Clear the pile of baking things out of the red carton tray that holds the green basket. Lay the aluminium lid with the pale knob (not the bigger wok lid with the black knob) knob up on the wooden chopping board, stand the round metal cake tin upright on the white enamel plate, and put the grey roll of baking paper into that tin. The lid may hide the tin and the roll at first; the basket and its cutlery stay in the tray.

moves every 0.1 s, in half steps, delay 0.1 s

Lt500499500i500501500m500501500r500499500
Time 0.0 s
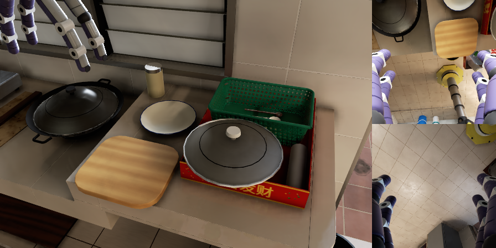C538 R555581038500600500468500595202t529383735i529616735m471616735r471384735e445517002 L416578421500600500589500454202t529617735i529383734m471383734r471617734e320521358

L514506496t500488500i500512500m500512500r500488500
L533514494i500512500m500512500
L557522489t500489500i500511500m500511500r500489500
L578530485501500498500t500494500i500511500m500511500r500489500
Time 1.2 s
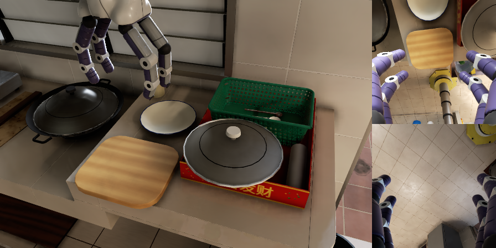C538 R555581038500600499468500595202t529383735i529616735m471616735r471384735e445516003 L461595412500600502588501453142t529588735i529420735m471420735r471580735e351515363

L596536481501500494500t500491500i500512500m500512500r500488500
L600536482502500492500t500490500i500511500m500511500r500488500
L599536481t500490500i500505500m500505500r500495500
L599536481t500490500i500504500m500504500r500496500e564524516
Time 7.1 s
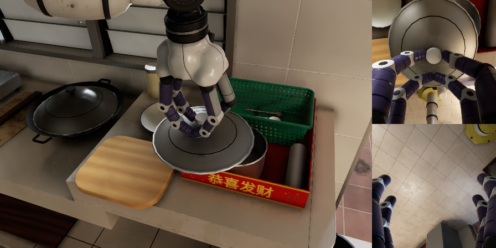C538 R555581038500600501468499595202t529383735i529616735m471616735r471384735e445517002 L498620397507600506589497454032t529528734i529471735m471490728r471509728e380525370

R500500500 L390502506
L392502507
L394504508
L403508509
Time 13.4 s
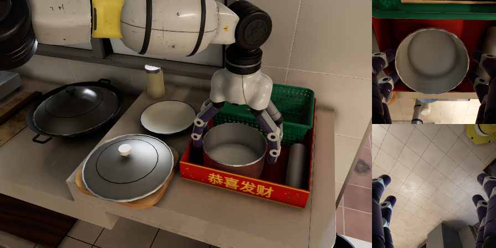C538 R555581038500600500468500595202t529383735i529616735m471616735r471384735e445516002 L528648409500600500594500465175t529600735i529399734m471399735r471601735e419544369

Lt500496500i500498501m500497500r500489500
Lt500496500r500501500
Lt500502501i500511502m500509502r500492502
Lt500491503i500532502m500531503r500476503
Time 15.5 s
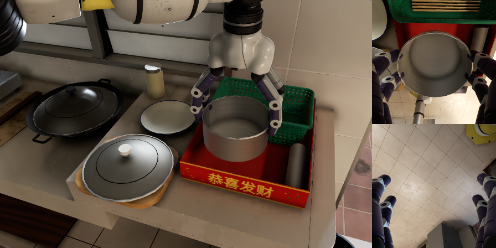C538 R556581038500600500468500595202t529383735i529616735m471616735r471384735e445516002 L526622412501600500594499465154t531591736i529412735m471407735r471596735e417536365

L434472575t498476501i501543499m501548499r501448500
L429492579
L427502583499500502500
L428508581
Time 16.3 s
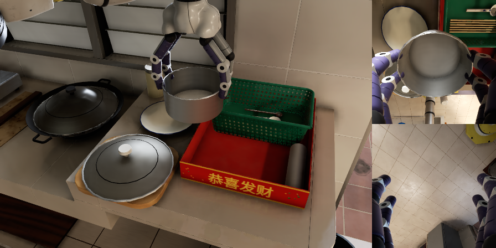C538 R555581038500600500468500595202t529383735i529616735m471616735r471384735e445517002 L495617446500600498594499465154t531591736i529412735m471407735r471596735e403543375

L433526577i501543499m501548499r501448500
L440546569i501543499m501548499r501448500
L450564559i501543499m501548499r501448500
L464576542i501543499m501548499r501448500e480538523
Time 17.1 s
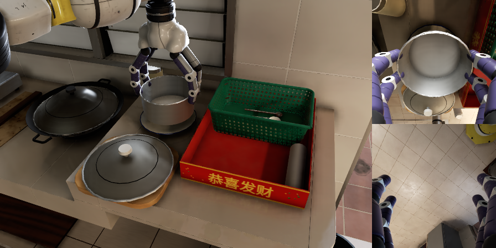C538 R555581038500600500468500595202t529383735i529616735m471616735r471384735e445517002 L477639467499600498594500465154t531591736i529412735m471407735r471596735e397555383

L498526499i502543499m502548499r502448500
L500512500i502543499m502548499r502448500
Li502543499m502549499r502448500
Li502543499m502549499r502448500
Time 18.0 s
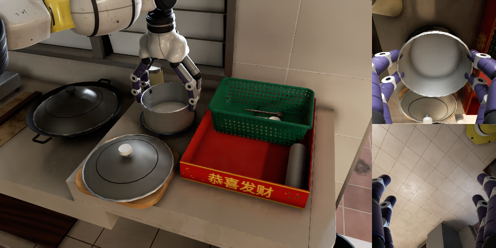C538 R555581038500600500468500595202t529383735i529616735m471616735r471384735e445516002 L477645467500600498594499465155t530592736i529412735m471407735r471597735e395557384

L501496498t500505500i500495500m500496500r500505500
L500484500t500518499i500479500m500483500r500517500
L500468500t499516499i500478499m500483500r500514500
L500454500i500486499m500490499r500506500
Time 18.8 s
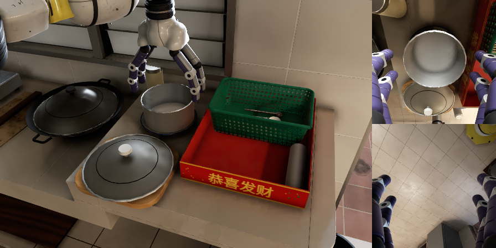C538 R555581038500600500468500595202t529383735i529616735m471616735r471384735e445516002 L477635467500600499594500465195t530611735i529390734m471390734r471610735e397553382

hold
hold
hold
R500500500
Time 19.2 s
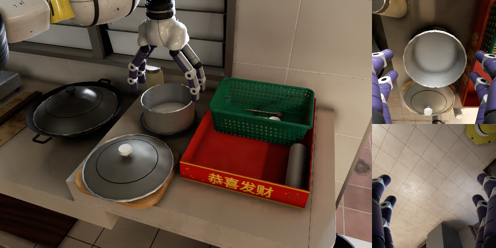C538 R555581038500600500468500595202t529383735i529616735m471616735r471384735e445516002 L477635467500600499594500465194t530610735i529390735m471390735r471609735e397553382

L503500499
hold
hold
hold
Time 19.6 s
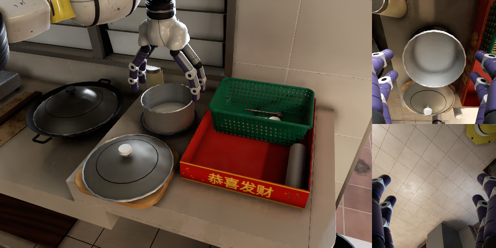C538 R555581038500600500468500595202t529383735i529616735m471616735r471384735e445516002 L478635467499600499594500465194t530610735i529390735m471390735r471609735e398553382

L510484490498500499500t500494500i500506500m500506500r500494500
L525468477498500496500t500488500i500512500m500512500r500488500
L551468455499500495500t500489500i500512500m500512500r500489500
L570482439498500492500t500492500i500511500m500511500r500489500
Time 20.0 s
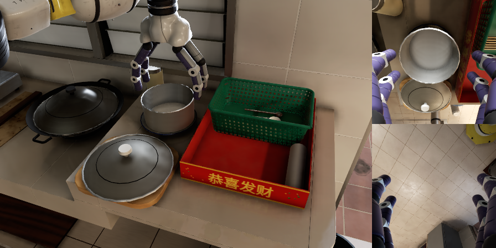C538 R555581038500600500468500595202t529383735i529616735m471616735r471384735e445516002 L481631464501600498594498466177t530601735i529399735m471399735r471601735e398552381

R502500501 L584496430496500491500t500496500i500512500m500511500r500489500
L584500430497500489500t500496500i500512500m500512500r500489500e506492497
R500500500 L582502429495500488500t500494500i500512500m500512500r500489500
L585504429494500487500t500492500i500512500m500512500r500489500
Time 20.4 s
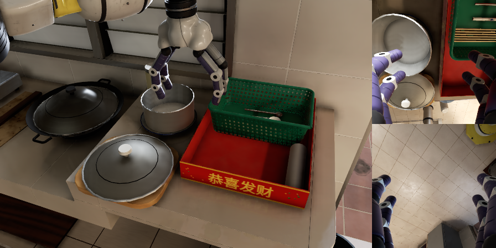C538 R556581038500600500468500595202t529383735i529616735m471616735r471384735e445516002 L499629449507600497594492466156t530594735i529413735m471413735r471588735e400548379

L585504429494502487500t500491500i500512500m500512500r500489500
L586504427496502486500t500491500i500512500m500512500r500488500
L586504427496500486500t500491500i500512500m500512500r500488500
L585502429495500485500t500491500i500512500m500512500r500488500
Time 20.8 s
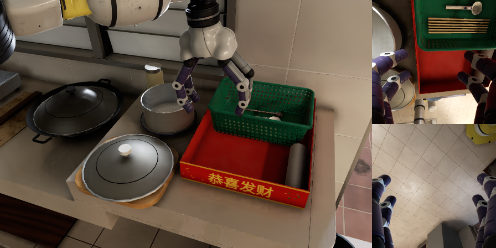C538 R555581038500600500468500595202t529383735i529616735m471616735r471384735e445516002 L518630433515599494593484466130t530583735i529427735m471427735r471574735e404546377

L585504429495500485500t500491500i500512500m500512500r500488500
L582506429495500488500t500490500i500512500m500512500r500488500
L585506429495500485500t500490500i500511500m500511500r500488500e525506493
L587508428495502485500t500489500i500505500m500505500r500495500e525510493
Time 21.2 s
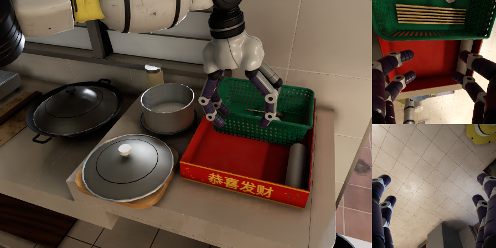C538 R555581038500600500468500595202t529383735i529616735m471616735r471384735e445516002 L536631418522597491591476467104t530571735i529441735m471441735r471560735e411545374

L580520433496500486500t500488500i500504500m500504500r500495500e526508494
L574530436495500488500t500488500r500497500e524512495
R500500500 L558544450497500489500t500498499i500505499m500505499r500495499
L542556467498500492500t500490498i500519497m500519497r500481497
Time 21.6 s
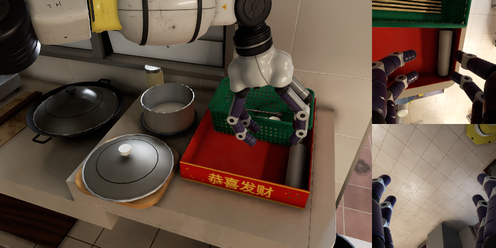C538 R555581038500600500468500595202t529383735i529616735m471616735r471384735e445516002 L554637402529595489589469467084t530556735i529447734m471447735r471553735e420547371

L522558482498500492500t500496499i500505499m500505499r500495499
L508548493t500486499i500514498m500514498r500486498
L500530500t500501501i500489502m500489502r500510502
hold
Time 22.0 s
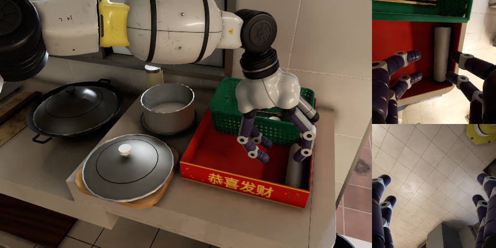C538 R555581038500600500468500595202t529383735i529616735m471616735r471384735e445516002 L558647399532594488588466467063t530547733i529459733m471459733r471541733e420551372

hold
hold
Lm500499500
hold
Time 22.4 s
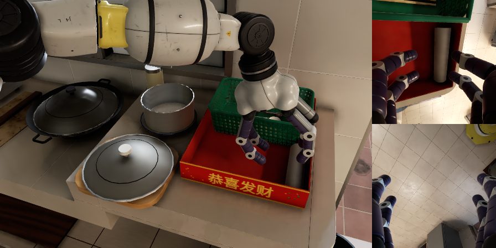C538 R555581038500600500468500595202t529383735i529616735m471616735r471384735e445516002 L558647400532594488588466468080t530553734i529447735m471447735r471552735e420551372

L499502502
hold
L499502502
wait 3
L507520495
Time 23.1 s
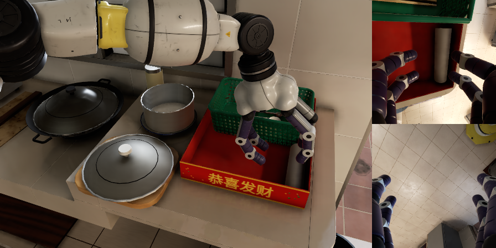C538 R555581038500600500468500595202t529383735i529616735m471616735r471384735e445516002 L557647400532594488588466468080t530553734i529447735m471447735r471552735e420551372

L514540492
L513550494
L505542499
L488522505
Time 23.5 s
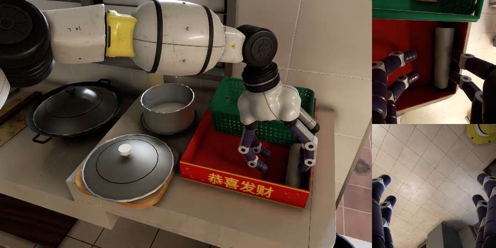C538 R556581038500600500468500595202t529383735i529616735m471616735r471384735e445516002 L560655399532594488588466467080t530553734i529447735m471447735r471552735e422554372

L471508511
L445502519
L424502528
L423502530
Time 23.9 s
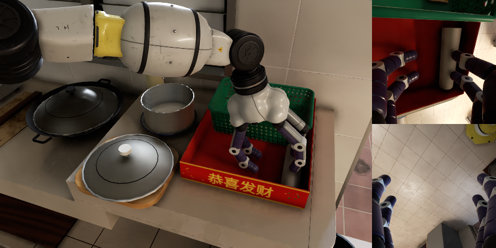C538 R556581038500600500468500595202t529383735i529616735m471616735r471384735e445516002 L552657402533594489588465468080t530553734i529447735m471447735r471556735e416553375

L436500523r500496499e443502523
L460486514r500499499e463500513
L477476508500500504500
L500478504502500508500r500501500
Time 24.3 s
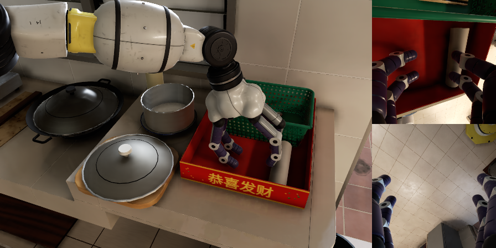C538 R555581038500600500468500595202t529383735i529616735m471616735r471384735e445517002 L540655406534594488588465468080t530553734i529447735m471447735r471552734e402553380

L516488504508500514500
L531492502512500519500
L537488503518498522500
L542484503519498523500
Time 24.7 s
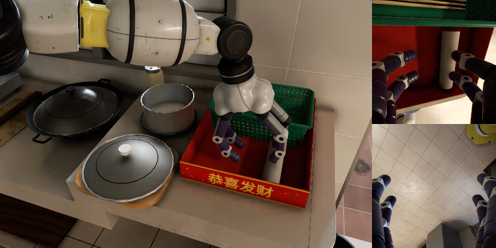C538 R555581038500600500468500595202t529383735i529616735m471616735r471384735e445516002 L543652407525597494591475466080t530553734i529447735m471447735r471553734e410550376

L542486503519498523500
L535492504519498520500
L530492504516498516500
L525492501514500512500e558518471
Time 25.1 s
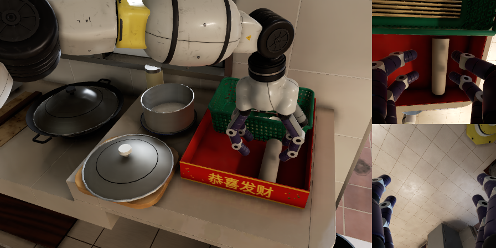C538 R556581038500600500468500595202t529383735i529616735m471616735r471384735e445516003 L550650409510599505594492466080t530553734i529447735m471447735r471553734e430547364

L521494500510500510500e538528485
Le519520495
L503500502503500502500
L500500500
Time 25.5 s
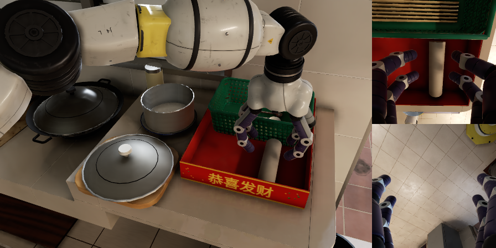C538 R556581038500600500468500595202t529383735i529616735m471616735r471384735e445516002 L552649410504599511594500466080t530553734i529447735m471447735r471553734e439552360

hold
hold
hold
hold
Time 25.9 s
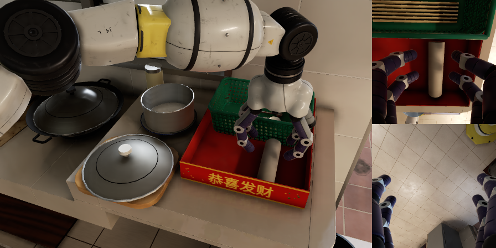C538 R556581038500600500468500595202t529383735i529616735m471616735r471384735e445516002 L553649410504599511594500466080t530553734i529447735m471447735r471553734e439552360

hold
L500504500t500499500i500501500m500501500r500499500
L505520499t500495500i500505500m500505500r500495500
L508538498
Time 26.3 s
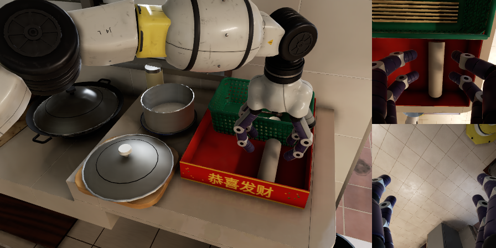C538 R555581038500600500468500595202t529383735i529616735m471616735r471384735e445516002 L553650410504599511594500466080t530553734i529447735m471448735r471553734e439552360

L510546499t500495500i500505500m500505500
L506542501t500495500i500505500m500505500r500496500
L502532501t500495500i500505500m500505500r500496500
L500522500t500495500i500505500m500506500r500496500e495510509
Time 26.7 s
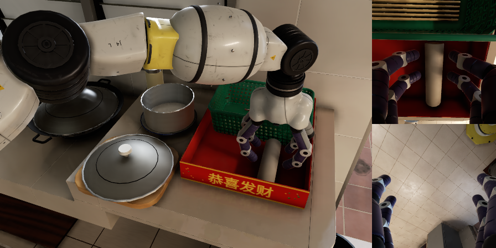C538 R555581038500600500468500595202t529383735i529616735m471616735r471384735e445516002 L555659409504599511594500466067t530546734i529454735m471454735r471547734e442556360

L500512500t500495500i500505500m500505500r500496500e492508509
Lt500495500i500505500m500505500r500496500e495502504
Lt500496500i500505500m500505500r500496500
L498500499t500496500i500505500m500505500r500496500
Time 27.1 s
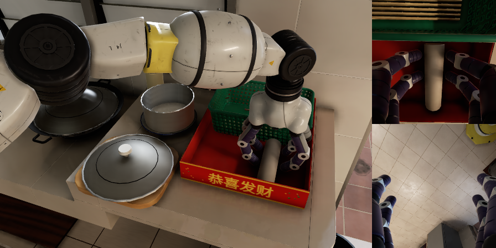C538 R555581038500600500468500595202t529383735i529616735m471616735r471384735e445516002 L555661409504599511594500466055t530540734i529459735m471460735r471542734e442558361

Lt500496500i500505500m500505500r500496500
Lt500496500i500505500m500505500r500496500
Lt500496500i500505500m500505500r500496500
Lt500501500i500505500m500501500r500496500
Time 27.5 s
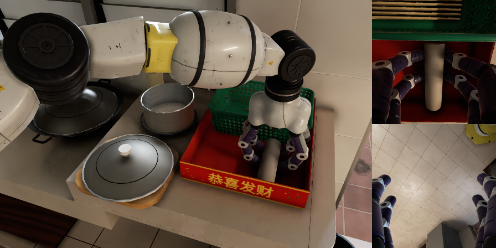C538 R555581038500600500468500595202t529383735i529616735m471616735r471384735e445516002 L554661409504599511594500465045t530536735i529465735m471465735r471538734e441557361

Li500500499r500496501
Lt500499499i500502499m500502499r500500501
Lt500487497i500516495m500517495r500485496
Lt500477492i500532488m500532488r500470488
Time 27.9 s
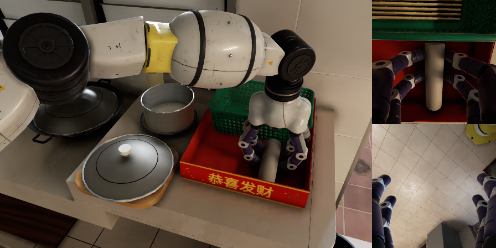C538 R555581038500600500468500595202t529383735i529616735m471616735r471384735e445516002 L554661409504599511594500466045t530536734i529466734m471466735r471536735e441557361

Lt500470489i500542482m500542482r500459482
hold
Li500539483r500462484
L500498500m500538484
L502490501
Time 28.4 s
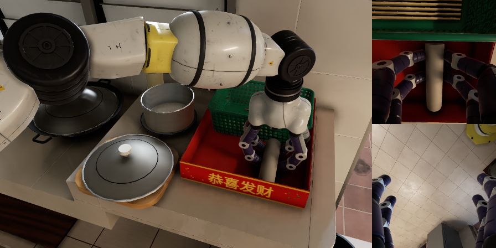C538 R555581038500600500468500595202t529383735i529616735m471616735r471384735e445516002 L554661409504599511594500466037t530533734i529470733m471470733r471533733e441557361

L501480503
L501474503
L501476503
L502486501
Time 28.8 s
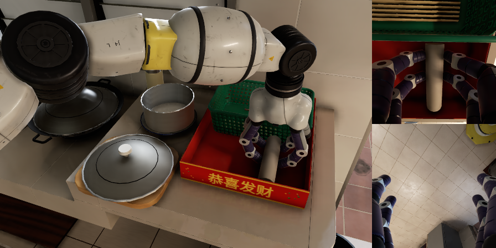C538 R555581038500600500468500595202t529383735i529616735m471616735r471384735e445516002 L554658410504599511594500466037t530533734i529470733m471470733r471533733e441556361

hold
hold
L500470500e496498502
L500438500e493490500
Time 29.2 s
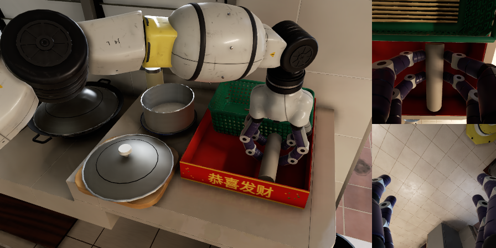C538 R555581038500600500468500595202t529383735i529616735m471616735r471384735e445516002 L555656410504599511594500465037t530533734i529470733m471470733r471533733e441556360

L500406500e493484496
L496398502500502500500e493482496
L476410521503502499500e468472507
L451432541508504498500e440462523
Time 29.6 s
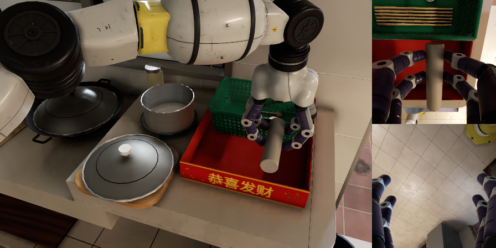C538 R555581038500600500468500595202t529383735i529616735m471616735r471384735e445516002 L555639410505599512594499465037t530533734i529470733m471470733r471533733e439552360

L430456557512504495500e411460539
L422476564513506494500e394468548
L418484571514506492500e386476550
L415484571514506492500e386486546
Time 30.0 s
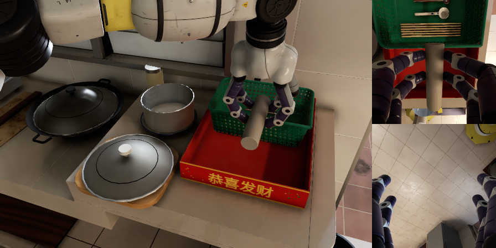C538 R556581038500600501468500595202t529383735i529616735m471616735r471384735e445517002 L542628421509597521592500462037t530533734i529470733m471470733r471533733e422544368

L417482568514506492500e392494540
L418484566513506494500e394500536
L417484568513506494500e395506534
L417484568513506494500e395514530
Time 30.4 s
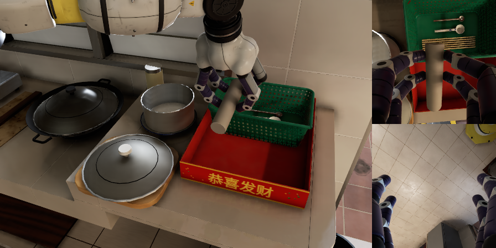C538 R555581038500600501468499595202t529383735i529616735m471616735r471384735e444517002 L525625437517594531590498457037t530533734i529470733m471470733r471533733e398542377

L416486570515506495500e397522526
L422486568515506495500e398530525
L419486569516504493500
L416486570516504493500
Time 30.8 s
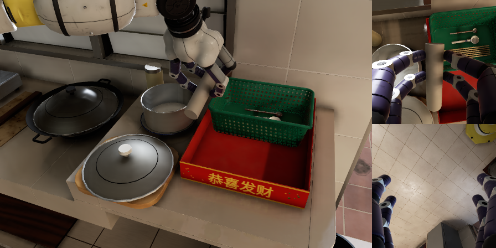C538 R556581038500600501468499595202t529383735i529616735m471616735r471384735e444517002 L507621452524588541588499452037t530533734i529470733m471470733r471533733e375547383

L416486570516506493500
L420490567515506495500
L431516560512504495500
L445544547510502494500e436588514
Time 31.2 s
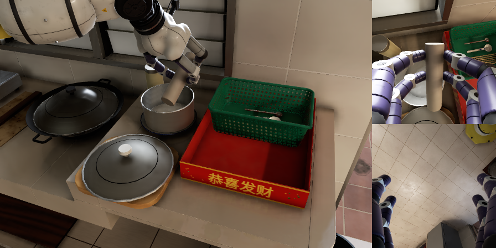C538 R555581038500600501468499595202t529383735i529616735m471616735r471384735e445517002 L490618467531581549585499447037t530533734i529470733m471470733r471533733e353559388

L468570528e459576511
L490580510
L502570501
L502558497
